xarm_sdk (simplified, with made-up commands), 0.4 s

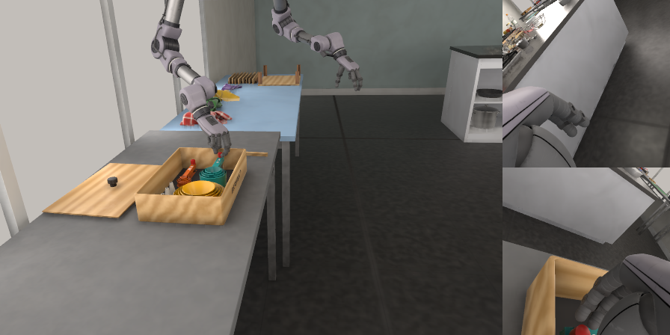R 328 -351 89, -1 0 -100, 98 17 0, 25, tips 15 27 124, 22 67 125, 5 68 125, -11 40 66, -27 37 59. L 331 400 211, 0 0 -100, -100 0 0, 96, tips 15 10 123, 26 -104 125, 5 -104 125, -11 -40 66, -27 -38 59. Base. Camera 1408 -1127 573, -70 60 -38, 66 75 -4
right.set_servo_cartesian([328.1, -351.0, 88.9, -179.7, -0.1, 100.0])
right.set_gripper_position(222)
right.move_thumb(15.2, 27.4, 124.1)
right.move_index(22.3, 67.0, 125.3)
right.move_middle(5.0, 68.0, 125.1)
right.move_ring(-11.3, 40.4, 65.7)
right.move_little(-27.0, 37.3, 59.4)
left.set_servo_cartesian([330.7, 400.2, 210.8, 179.8, -0.2, -89.8])
left.set_gripper_position(850)
left.move_thumb(14.6, 10.5, 123.3)
left.move_index(25.8, -104.0, 124.9)
left.move_middle(5.0, -103.9, 125.3)
left.move_ring(-11.3, -40.3, 66.2)
left.move_little(-27.0, -37.6, 59.1)
base.move(0.0, 0.0, 0.0)

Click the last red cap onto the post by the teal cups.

right.set_servo_cartesian([328.9, -351.6, 85.9, -179.8, 0.0, 100.0])
right.set_gripper_position(188)
right.move_thumb(15.2, 30.3, 124.3)
right.move_index(22.2, 64.7, 125.0)
right.move_middle(5.0, 63.3, 125.0)
right.move_ring(-11.4, 40.4, 65.2)
right.move_little(-27.2, 37.3, 59.5)
left.set_servo_cartesian([330.7, 400.1, 210.5, 179.8, -0.2, -89.8])
left.move_thumb(14.8, 11.0, 123.4)
left.move_index(25.4, -104.2, 125.3)
left.move_middle(5.0, -103.2, 125.3)
left.move_ring(-11.3, -40.3, 66.3)
left.move_little(-27.1, -37.6, 59.2)
base.move(0.2, -0.1, 0.0)
